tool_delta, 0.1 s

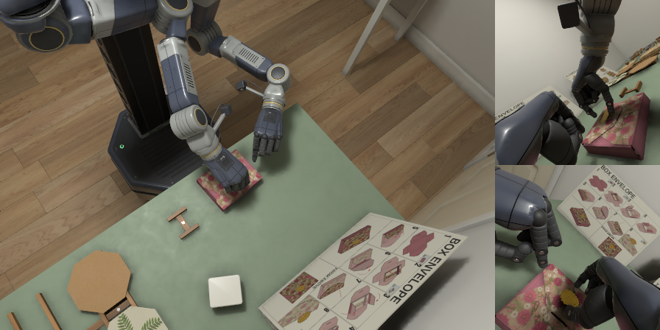R 45 935 332, 11 99 -9, 78 -14 -61, 19, tips 15 23 125, 15 71 126, 6 43 74, -10 40 66, -22 39 59. L 101 917 397, -15 73 -67, 15 68 71, 0, tips 21 -45 80, 17 -48 125, 6 -43 75, -10 -40 66, -22 -39 60. Base. Camera 985, 8 92 38, 100 -8 0

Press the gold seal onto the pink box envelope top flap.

R500500500500500500501t500500500i500500500m500500499r500500500l501500499 L500500500t501500500i500500500m500500500r500501500l500501501 B500500500
